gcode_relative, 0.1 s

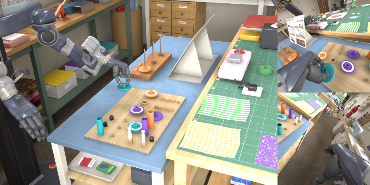R 457 -258 172, 0 0 -100, 100 0 0, 96, tips 15 -12 123, 21 106 124, 4 106 125, -13 107 122, -28 104 102. L 480 271 115, 30 -18 -94, -51 -86 0, 6, tips 15 -31 125, 16 -60 126, 6 -44 66, -10 -41 59, -21 -40 53. Base. Camera 1282 -827 808, -48 73 -48, 85 53 -5

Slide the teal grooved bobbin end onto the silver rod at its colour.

T2 G91 G1 X-4.0 Y20.3 Z11.5 A0.0 B0.0 C0.0 S0.0
